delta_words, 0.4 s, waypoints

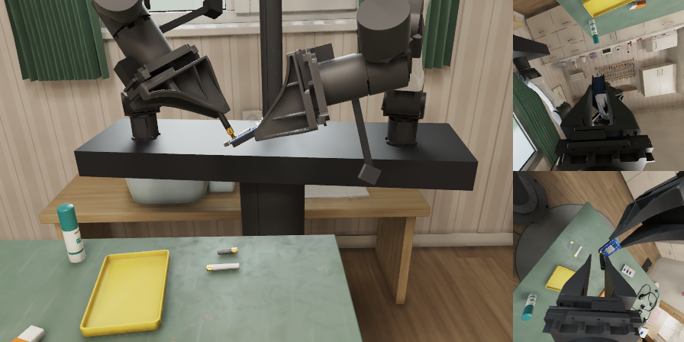R -59 168 588, 50 85 -18, 51 -45 -73, 24. L 3 198 559, -97 23 8, -11 -15 -98, 24. Camera 410, -1 41 91, 100 4 0

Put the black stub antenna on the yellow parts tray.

R right 3 up 4 near 6 tipaway 16 cw 28 tipright 7 close 24 L left 2 down 1 away 3 tipaway 0 close 2
